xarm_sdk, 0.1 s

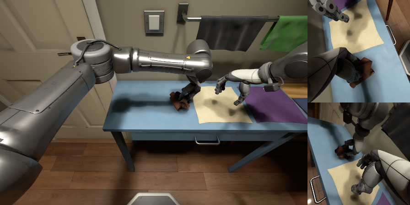R 504 -304 952, 1 0 -100, 84 54 0, 64, tips 12 11 134, 25 91 135, 6 92 136, -11 91 131. L 567 -137 873, -10 55 -83, -32 77 55, 3, tips 18 -45 133, 24 -64 135, 7 -64 135, -11 -59 132. Base. Head 0 48. Camera 134 -3 1330, 67 0 -75, 0 -100 0
right.set_servo_cartesian([504.3, -304.3, 952.0, 179.8, 0.4, 122.7])
right.set_gripper_position(528)
right.move_thumb(12.0, 10.8, 134.1)
right.move_index(25.0, 91.1, 135.4)
right.move_middle(6.2, 91.6, 135.6)
right.move_ring(-11.5, 91.4, 131.5)
left.set_servo_cartesian([567.0, -136.6, 872.6, 146.3, 5.8, -161.3])
left.set_gripper_position(23)
left.move_thumb(17.7, -44.9, 132.8)
left.move_index(23.9, -63.5, 135.0)
left.move_middle(6.5, -64.3, 134.9)
left.move_ring(-11.2, -58.8, 131.6)
base.move(0.0, 0.0, 0.0)
head.move(-0.1, 48.0)

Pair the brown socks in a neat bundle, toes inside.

right.set_servo_cartesian([504.3, -304.1, 952.0, 179.8, 0.4, 122.7])
right.move_thumb(12.5, 10.6, 134.2)
right.move_index(24.8, 91.8, 135.4)
right.move_middle(5.9, 91.6, 135.5)
right.move_ring(-11.5, 91.8, 131.5)
left.set_servo_cartesian([569.3, -144.4, 868.8, 145.3, 6.1, -162.5])
left.set_gripper_position(0)
left.move_thumb(21.8, -76.3, 116.4)
left.move_index(21.6, -43.0, 126.1)
left.move_middle(6.4, -54.0, 130.1)
left.move_ring(-11.2, -58.9, 131.4)
base.move(-0.1, -0.2, 0.0)
